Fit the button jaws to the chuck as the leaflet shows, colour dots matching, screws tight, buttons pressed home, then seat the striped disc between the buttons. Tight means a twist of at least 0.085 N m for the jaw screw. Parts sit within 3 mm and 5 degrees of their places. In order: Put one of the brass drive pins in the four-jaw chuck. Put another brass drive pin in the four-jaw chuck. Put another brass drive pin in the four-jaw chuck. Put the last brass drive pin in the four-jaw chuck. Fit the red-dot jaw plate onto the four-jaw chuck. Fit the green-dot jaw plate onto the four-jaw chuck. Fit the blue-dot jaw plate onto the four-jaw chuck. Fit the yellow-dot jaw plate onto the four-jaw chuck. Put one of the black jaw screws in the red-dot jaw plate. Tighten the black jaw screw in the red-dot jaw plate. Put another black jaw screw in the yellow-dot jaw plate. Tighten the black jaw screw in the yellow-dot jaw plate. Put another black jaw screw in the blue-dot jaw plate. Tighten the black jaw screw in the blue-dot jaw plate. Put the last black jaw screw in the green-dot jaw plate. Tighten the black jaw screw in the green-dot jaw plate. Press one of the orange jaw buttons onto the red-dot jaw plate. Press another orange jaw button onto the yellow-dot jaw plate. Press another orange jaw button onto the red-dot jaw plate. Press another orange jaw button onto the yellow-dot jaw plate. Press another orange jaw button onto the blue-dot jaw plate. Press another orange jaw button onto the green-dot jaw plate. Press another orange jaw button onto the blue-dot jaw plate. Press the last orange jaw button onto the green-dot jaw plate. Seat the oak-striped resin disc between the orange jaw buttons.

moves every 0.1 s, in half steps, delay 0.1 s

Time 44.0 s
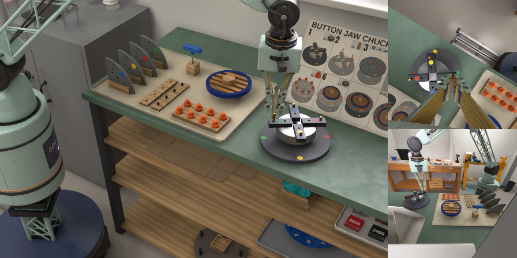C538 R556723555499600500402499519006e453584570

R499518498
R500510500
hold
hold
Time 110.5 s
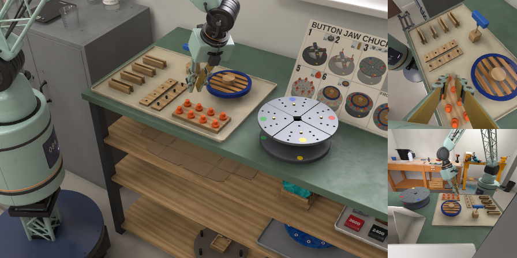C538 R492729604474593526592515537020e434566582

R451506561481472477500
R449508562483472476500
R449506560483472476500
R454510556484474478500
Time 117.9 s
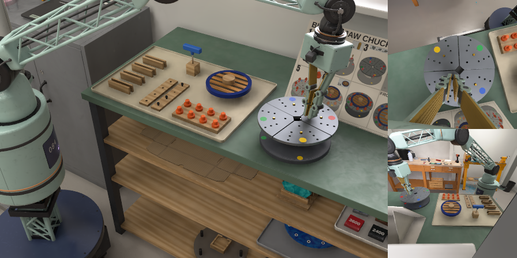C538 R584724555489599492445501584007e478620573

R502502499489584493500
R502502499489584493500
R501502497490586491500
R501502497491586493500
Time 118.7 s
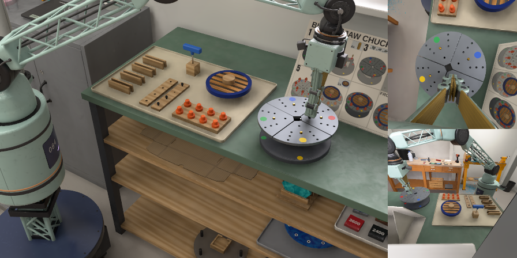C538 R585724554489599492559513580000e478620573

hold
hold
hold
R500500500500500500500
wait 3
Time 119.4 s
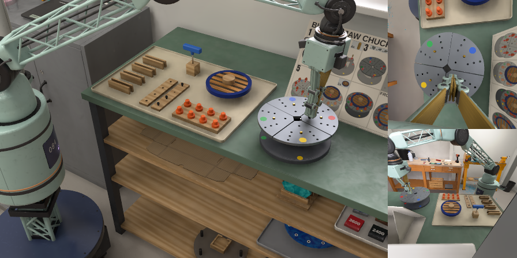C538 R584724554489599492568514572000e478621573

hold
R503486501500498500520
R503472503500496500500
R503472503502490499500
R500486500502484499500
R499498498502474499500
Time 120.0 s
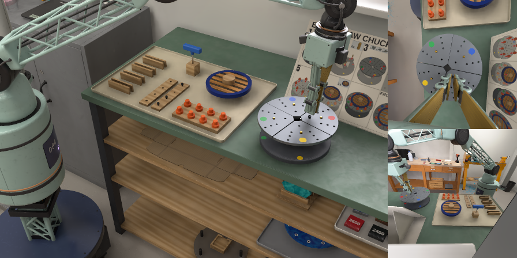C538 R585720555489599492566513574015e478620573

R500498500502466499500
R500498500504462499500
R498498501504462501500
R497496499504462499500
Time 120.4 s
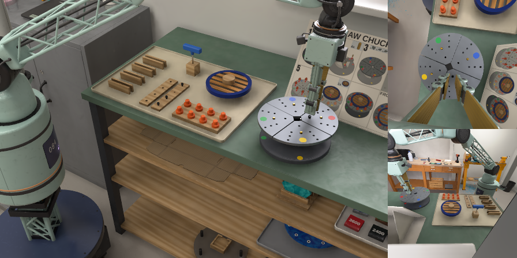C538 R585719555491599492548512587020e476617573

R500498500504464499500
R497496499504464499500
R500500500504462499500
R497498499504462499500
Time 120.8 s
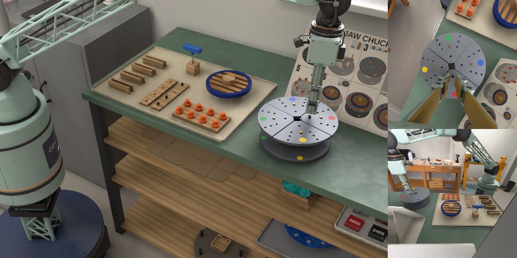C538 R585719555494600492524509597020e474613573

R499496498504462499500
R499496498504462499500
R500498500504462499500
R498498501504464499500
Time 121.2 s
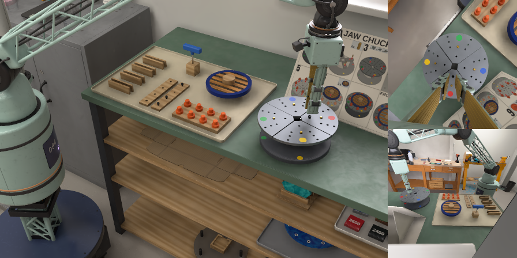C538 R584718554496600494496506600020e472610572

R498500501504464501500
R500498500504462501500
R500498500504462499500
R497498499506462498500
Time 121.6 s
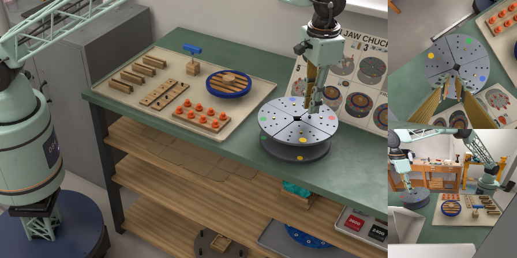C538 R584718555498600496470503595020e471609572

R498496501506464498500
R500498500504466499500
R501498502502468499500
R500502500502474499500
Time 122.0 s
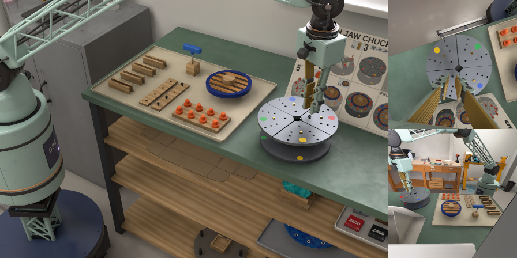C538 R584718555500600498446501584020e470607570

R499508498502482499500
R497516499502490499500
R500522500502494499500
R500516500
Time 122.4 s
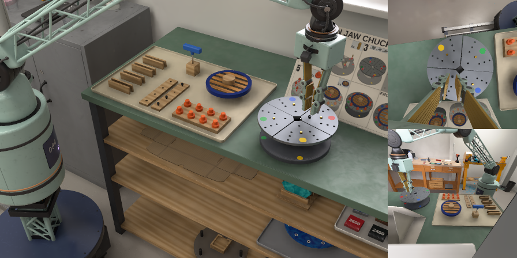C538 R584719554500600499434500575020e470607570

R500508500
hold
hold
hold
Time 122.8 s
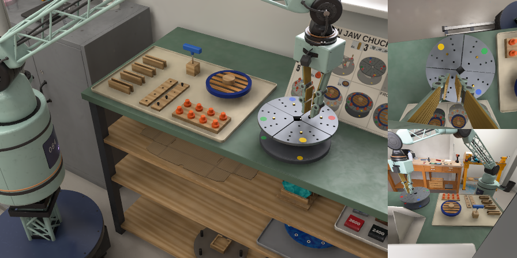C538 R584721554500600500433500574020e470607569

R500504500
R500508500
R500512500
R500512500
R500512500
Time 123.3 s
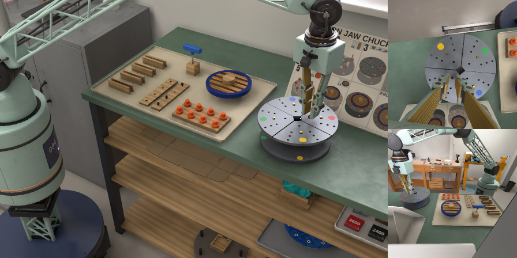C538 R584723554500600500433500575020e470608569

R500508500
hold
hold
R500500500500500500480
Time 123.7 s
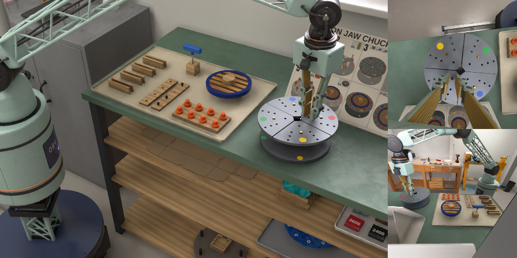C538 R584724554500600500433500575020e471608569

hold
hold
R500500500
hold
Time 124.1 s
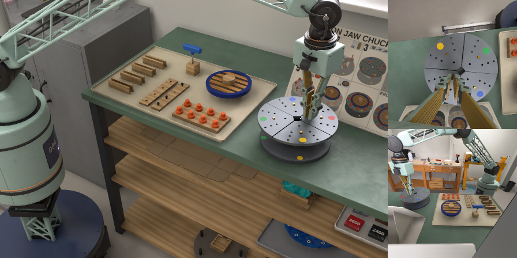C538 R584725554500600500433500575008e471608569

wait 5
R500502500
hold
hold
R500502500500534500500
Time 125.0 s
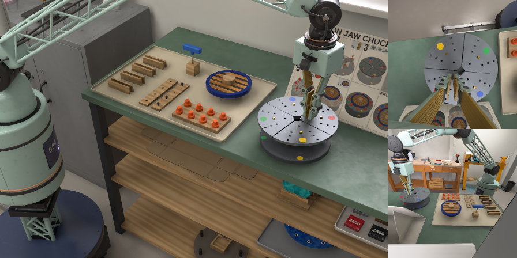C538 R584725554500600500433500575007e471608569

R500502500500568500500
R500502500500584500500
R500502500500584500500
R500502500500584500500
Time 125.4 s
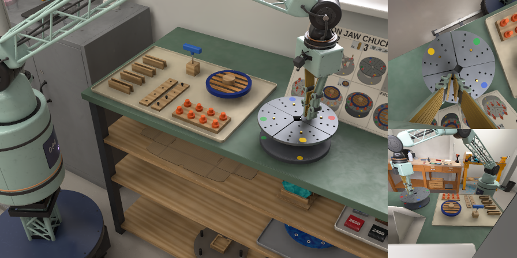C538 R584725554500600500466500594007e471608569

R500502500502584499500
R500502500502584499500
R502502499502584499500
R502502499501584502500
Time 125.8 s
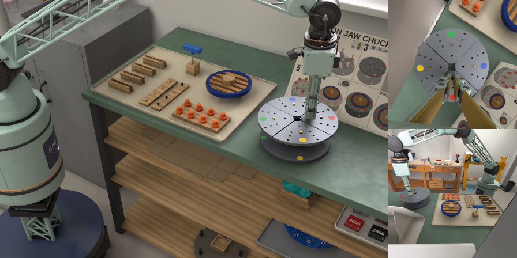C538 R584725554501600500526500597007e471608569

R502502499500586500500
R500502500500584500500
R500502500499584498500
R502502499502584499500
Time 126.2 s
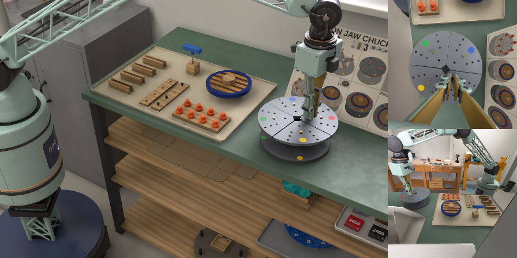C538 R584725554500600500576500565007e471608569

R502502499502584499500
R502502499502584499500
R502502499500584500500
R502502499500584500500
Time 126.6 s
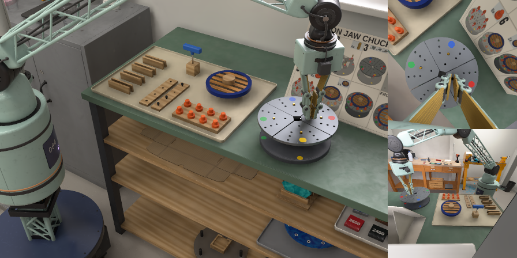C538 R584725554500600500600500510007e471608569

R502502499500584500500
R502502499499584498500
R502502499500584500500
R502502499500584500500
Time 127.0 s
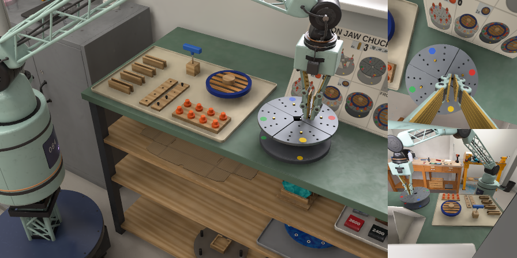C538 R584725554500600500587500451007e471608569

R502502499500586500500
R502502499499584498500
R502502499499584498500
R502502499499578498500
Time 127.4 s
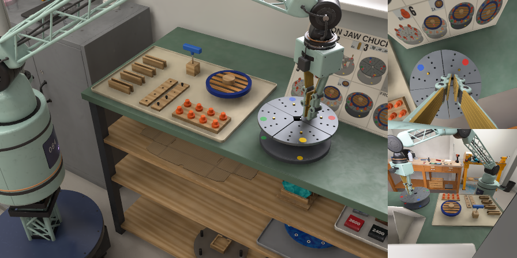C538 R584725554500600500544500410007e471608569

R502502499500552500500
hold
hold
hold
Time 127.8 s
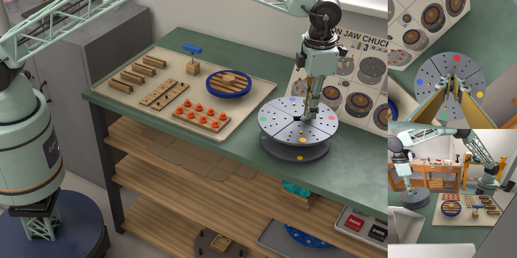C538 R584725554500600500507500400007e471609569

R502502499499498498510
R502502499499500498508
hold
hold
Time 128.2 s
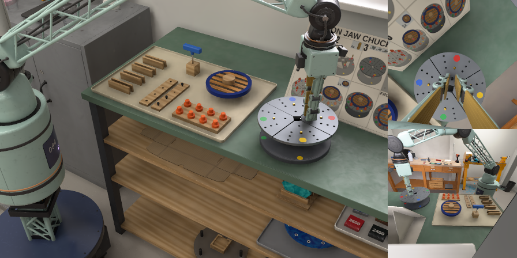C538 R584725554501600500507499400018e471608569

R498498501500480500500
R500498500500448500500
R500500500500424500500
R500500500500416500500
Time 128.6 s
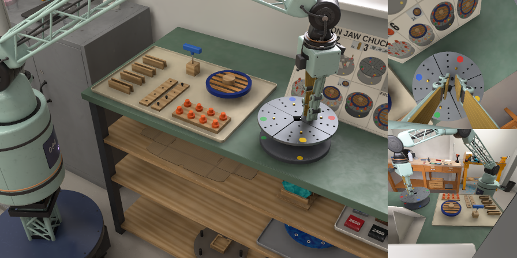C538 R584725554501600500530499405017e471608569

R500500500500416500500
R500498500500416500500
R500500500500418500500
R500500500500418500500
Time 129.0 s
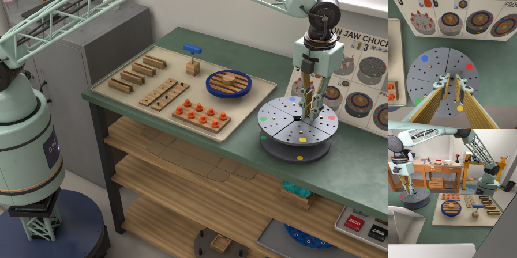C538 R584725554501600500579499439016e470608569

R500500500500416500500
R500500500498416501500
R500500500498416501500
R500500500500416500500
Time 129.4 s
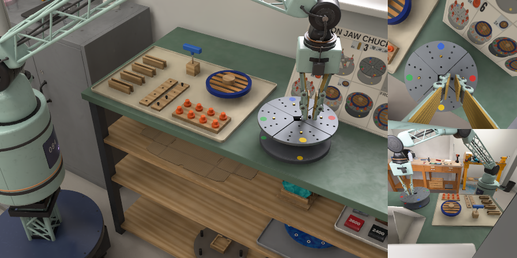C538 R584725554501600500600499494016e471608569

R500500500500416500500
R500500500500416500500
R500500500500416500500
R499500498500414500500
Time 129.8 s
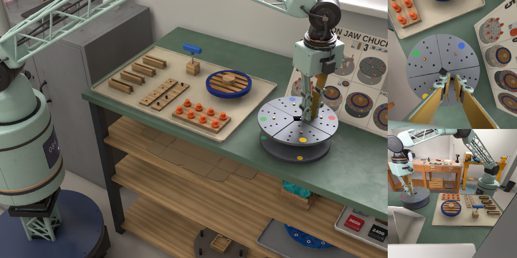C538 R584725554501600500585499552016e471608569

R500500500500414500500
R500500500498412501500
R500500500498414501500
R500500500500414500500
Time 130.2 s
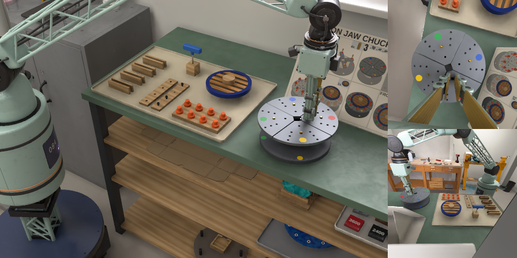C538 R584725554500600500539500592016e471608569

R500500500500414500500
R500500500500412500500
R501500502500412500500
R502500499500414500500
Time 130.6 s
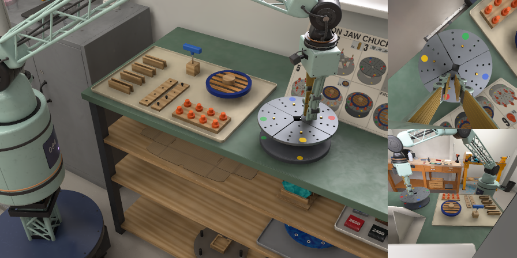C538 R584725554500600500478500597016e471609569

R500500500500414500500
R500500500500414500500
R500500500500412500500
R500502500498412501500
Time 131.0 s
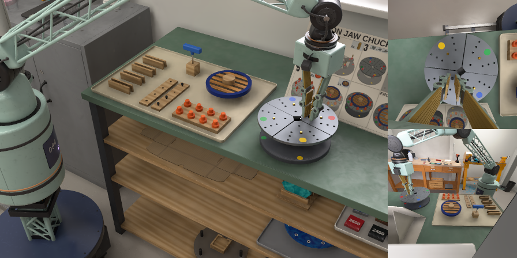C538 R584725554500600500425500566016e471609569

R500502500498412501500
R500500500500414500500
R500500500500414500500
R500500500500414500500
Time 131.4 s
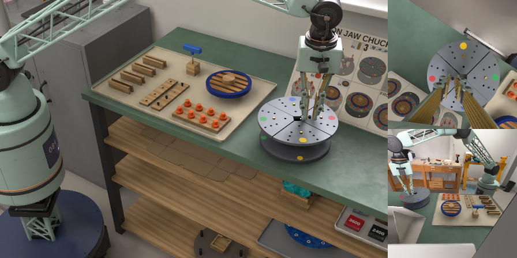C538 R584725554500600500400500510016e471609569

R500500500499412498500
R499500498500414500500
R500500500500414500500
R501500502500414500500
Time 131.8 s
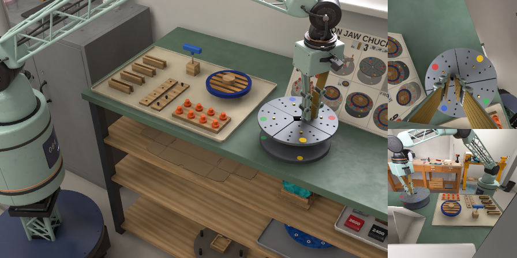C538 R584725554500600500414500450016e471609569

R500498500500414500500
R500498500500416500500
R500500500500430500500
R500500500500462500500
